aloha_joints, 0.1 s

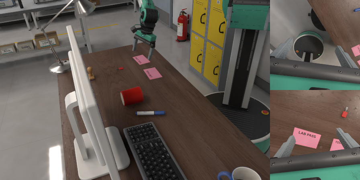R joints -3 100 -16 125 71 -72 57, 414 -516 146, 11 -23 -97, -30 -93 19, 106. L joints 109 14 -88 84 -72 98 -108, 578 -14 398, 0 0 -100, 0 -100 0, 110. Torso joints 592. Camera 1447 7 688, -72 -41 -56, -45 89 -8
[1.900, 0.249, -1.534, 1.473, -1.263, 1.715, -1.889, 1.00, -0.051, 1.747, -0.283, 2.188, 1.245, -1.250, 0.997, 0.96, 0.592]

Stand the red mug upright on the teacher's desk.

[1.908, 0.245, -1.530, 1.463, -1.257, 1.724, -1.893, 1.00, -0.084, 1.574, -0.132, 2.174, 1.161, -1.444, 0.972, 0.96, 0.585]
